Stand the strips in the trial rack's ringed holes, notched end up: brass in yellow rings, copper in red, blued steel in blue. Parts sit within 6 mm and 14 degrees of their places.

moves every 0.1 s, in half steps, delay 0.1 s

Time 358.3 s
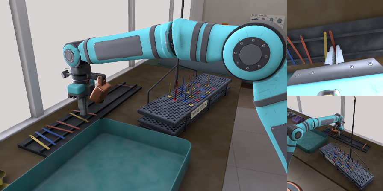C523 R447601442500600500535500594007

hold
hold
R502498499500502500507
hold
hold
hold
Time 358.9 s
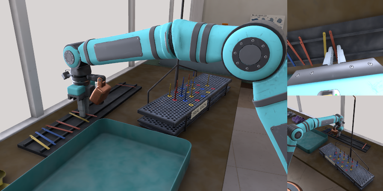C523 R447602442500600500536500593014

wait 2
R503484501
R504470500501500502500
R514460497504500509500
R522460491508500521500
R539470485514500537500
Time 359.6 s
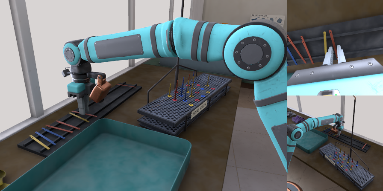C523 R447599442499600501536500593014

R550480479519500548500
R554488479520500550500
R547492482517500545500
R534496489512500532500
R521498492508500521500
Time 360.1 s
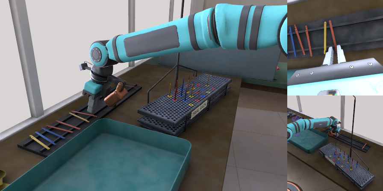C523 R456595438469594512536500593014

R511498496
R506496498
R504496499501500502500
hold
hold
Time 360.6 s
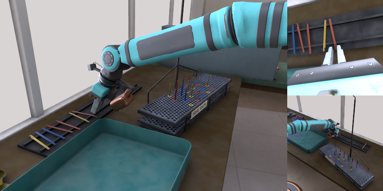C523 R458595437461591515536500593014

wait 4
R501498497
hold
hold
hold
R503510501
R503524501
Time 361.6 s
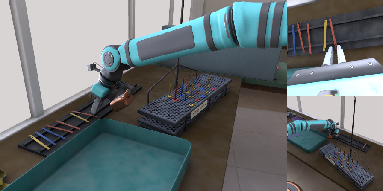C523 R458595437461591515536500593014

R501532502
R503528501
R502516499
hold
R502500499
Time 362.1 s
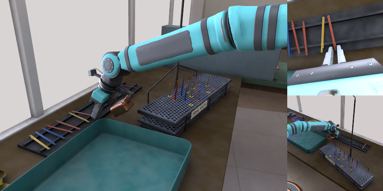C523 R458601437461591515536500593014

hold
hold
R502496499500498500497
hold
R502496499500500500497
hold
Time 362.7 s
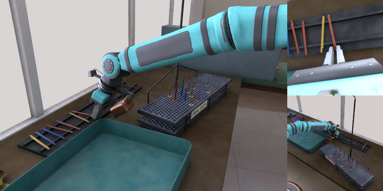C523 R458601437461591515535500594011

R502498499500500500497
hold
hold
R503498501500500500508
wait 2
R502498499
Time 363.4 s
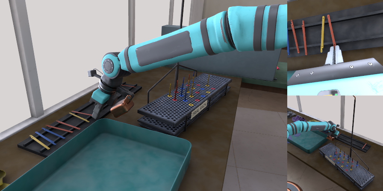C523 R458601437461591515535500593004

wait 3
R502498499500500500508
hold
hold
R502482499
R506462500500498500500
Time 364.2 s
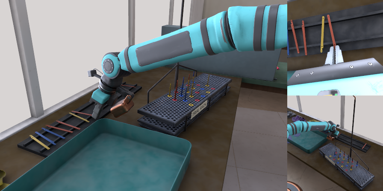C523 R458601437461591515536500593005

R521438505508486499500
R542422514521472499500
R573408525537450495500
R600400534548432494500
R622398542560420493500
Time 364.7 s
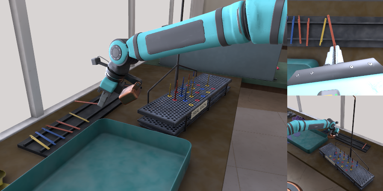C523 R466587440459589519517487598005

R632402545565418491500
R634410547568420491500
R629418546568424489500
R624426547567430490500
R622432546567436490500
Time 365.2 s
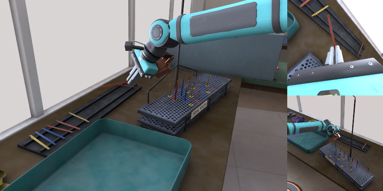C523 R492568450449580532462445574005

R618436544566440488500
R616440541565444487500
R612442539565448485500
R612444538564450486500
R608448537564452482500
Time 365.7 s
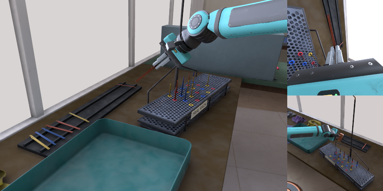C523 R517556459439567543435427521005

R607452538564454482500
R606456535565456479500
R607460534567458477500
R607462534571458473500
R605468534573458469500
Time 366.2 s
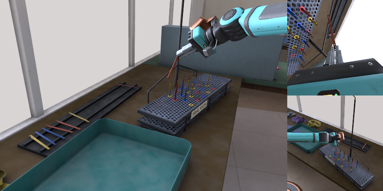C523 R539546467432554550427441465005

R601478533574458465500
R594488529573460465500
R582500524564466467500
R561520517551474474500
R539544510532484482500
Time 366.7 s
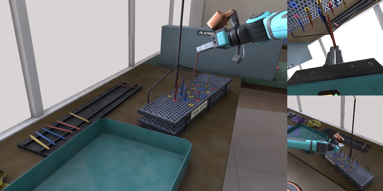C523 R559544473429544554435486426005

R520562504518492490500
R507576499
R503574498
R500558497
R500536497
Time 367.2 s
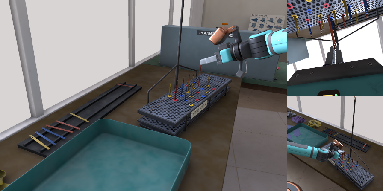C523 R563557475428542555438498422005

hold
hold
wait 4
R500498497
R499498496
hold
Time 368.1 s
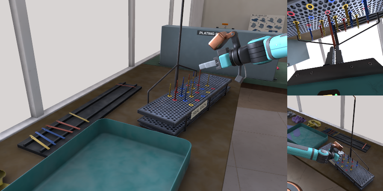C523 R563561474428542555438498421005

hold
hold
R500502500
R498508501
R498516501
R500524500
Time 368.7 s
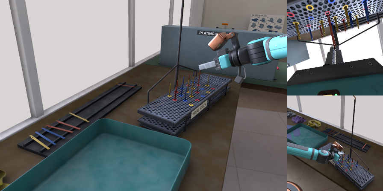C523 R562562475428542555438498421005

R502540499
R500554497
R500558497
R500554497
R500540497
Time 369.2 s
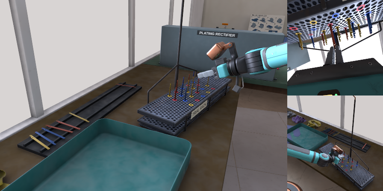C523 R562572475428542555438498422005

R500530497
R500516497
hold
hold
hold
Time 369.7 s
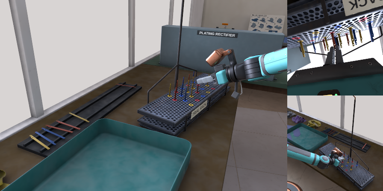C523 R562577475428542555438498422005

R500498497500500500510
R502498499500500500508
hold
hold
R499498498
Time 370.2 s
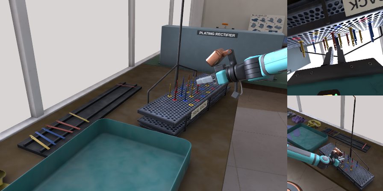C523 R562577475428542555438498422013

hold
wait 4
R500482497
R499466496
R484450490500496497500
R464444480498494494500
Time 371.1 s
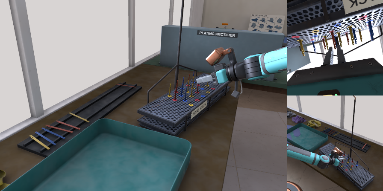C523 R562575475428543555438498421013

R426448464495488491500
R396452449493484485500
R371464436491480482500
R361474431489478481500
R354486428490478481500
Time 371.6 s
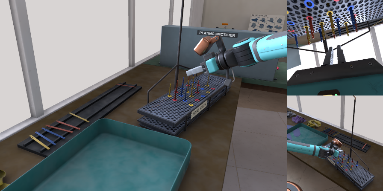C523 R546565467428550547445500417013

R353496429487478480500
R351504429487480477500
R352514432485482476500
R353522435484484472500
R355530436482486471500
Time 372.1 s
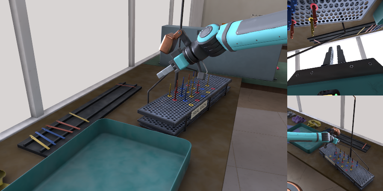C523 R515565453431565532458500409013

R357536439481490467500
R357540439480494467500
R359544441479498465500
R360546442481500462500
R362548445480502461500
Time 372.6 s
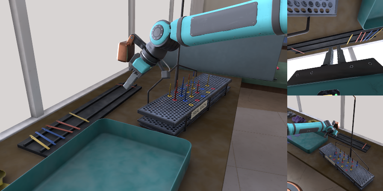C523 R485573441447583518463496407013

R364550445482504460500
R366552447481508458500
R367552448484508457500
R375554450486510458500
R386554453487510462500
